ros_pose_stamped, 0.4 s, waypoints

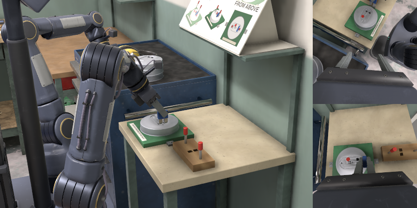R 391 76 99, 57 0 -82, 1 -100 1, 11. L 300 336 149, 20 -46 -87, -91 -41 0, 80. Base. Camera -62 -1206 684, 30 88 -38, 94 -33 -4
right_pose: {position: {x: 0.3914, y: 0.0762, z: 0.0986}, orientation: {x: 0.954, y: 0.003, z: 0.300, w: 0.002}}
right_gripper: {position: 0.0109}
left_pose: {position: {x: 0.3000, y: 0.3361, z: 0.1490}, orientation: {x: 0.810, y: -0.526, z: 0.217, w: 0.142}}
left_gripper: {position: 0.0798}
base: {forward: 0.0000, left: 0.0000, turn_left: 0.000}

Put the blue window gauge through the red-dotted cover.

right_pose: {position: {x: 0.3977, y: 0.1075, z: 0.0902}, orientation: {x: 0.954, y: 0.004, z: 0.301, w: -0.001}}
right_gripper: {position: 0.0001}
left_pose: {position: {x: 0.3005, y: 0.3360, z: 0.1492}, orientation: {x: 0.810, y: -0.526, z: 0.217, w: 0.142}}
base: {forward: -0.0002, left: -0.0002, turn_left: 0.000}
